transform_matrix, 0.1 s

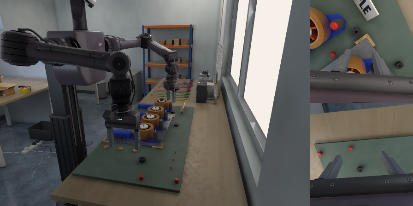R 441 -423 179, 0 0 -100, -100 0 0, 84. L 495 279 125, 0 0 -100, 75 -67 0, 46. Base. Camera 698 -1018 551, -22 92 -32, 97 23 -1
right matrix: 0.001 -1.000 0.000 0.441 -1.000 -0.001 -0.002 -0.423 0.002 0.000 -1.000 0.179; gripper: 0.084
left matrix: 0.667 0.745 0.002 0.495 0.745 -0.667 -0.003 0.279 0.000 0.004 -1.000 0.125; gripper: 0.046
base: 0.000 0.000 0.000

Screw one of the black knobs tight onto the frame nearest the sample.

right matrix: 0.000 -1.000 -0.001 0.441 -1.000 0.000 -0.001 -0.423 0.001 0.001 -1.000 0.179
left matrix: 0.380 0.925 0.003 0.499 0.925 -0.380 -0.002 0.305 -0.001 0.003 -1.000 0.118
